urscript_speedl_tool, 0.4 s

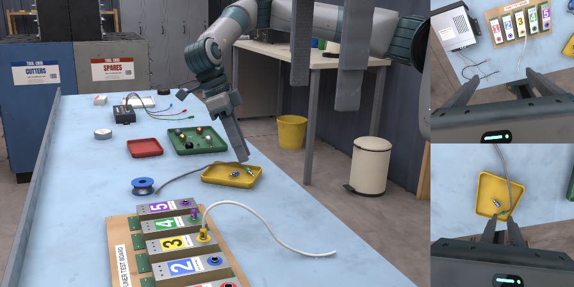R 70 361 957, 38 92 -7, 17 0 99, 27. L 128 100 497, 0 100 0, -18 0 98, 128. Camera 417, 0 33 94, 100 0 0

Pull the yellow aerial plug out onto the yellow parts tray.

speedl(in_tool([-0.043, -0.001, -0.117, 0.00, 0.31, 0.00]), a=5) # right
rq_move(175) # right
speedl(in_tool([0.000, 0.000, 0.000, 0.00, 0.00, 0.00]), a=5) # left
rq_move(0) # left
